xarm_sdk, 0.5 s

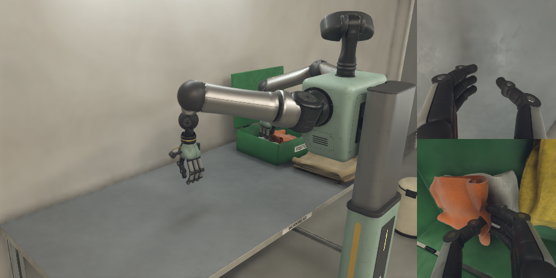R 651 -431 74, 10 -38 -92, 9 93 -37, 6, tips 0 -8 143, 23 8 144, 0 15 147, -23 8 144. L 491 334 124, -1 0 -100, 100 -7 -1, 35, tips 0 27 144, 23 -25 147, 0 -26 147, -23 -25 147. Base. Camera -589 1351 814, 65 -68 -34, -72 -70 2
right.set_servo_cartesian([650.6, -431.1, 73.5, -158.2, 7.3, 177.2])
right.set_gripper_position(37)
right.move_thumb(0.0, -8.5, 142.9)
right.move_index(23.0, 8.1, 144.3)
right.move_middle(0.0, 14.7, 146.5)
right.move_ring(-23.0, 8.3, 144.2)
left.set_servo_cartesian([490.7, 334.3, 123.6, -179.5, 0.0, 86.0])
left.set_gripper_position(236)
left.move_thumb(0.0, 27.0, 144.4)
left.move_index(23.0, -25.2, 146.7)
left.move_middle(0.0, -25.7, 146.6)
left.move_ring(-23.0, -25.2, 146.8)
base.move(0.0, 0.0, 0.0)

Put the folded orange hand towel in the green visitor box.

right.set_servo_cartesian([652.2, -421.8, 65.7, -159.7, 6.0, 177.0])
right.set_gripper_position(0)
right.move_thumb(0.0, 1.4, 137.9)
right.move_index(23.0, 5.1, 143.3)
right.move_middle(0.0, 5.4, 143.5)
right.move_ring(-23.0, 5.3, 144.2)
left.set_servo_cartesian([490.8, 334.4, 123.7, -179.5, 0.0, 86.0])
left.set_gripper_position(237)
left.move_thumb(0.0, 27.1, 144.4)
left.move_index(23.0, -25.2, 146.6)
left.move_middle(0.0, -25.0, 146.5)
left.move_ring(-23.0, -25.2, 146.7)
base.move(-0.1, 0.0, 0.0)
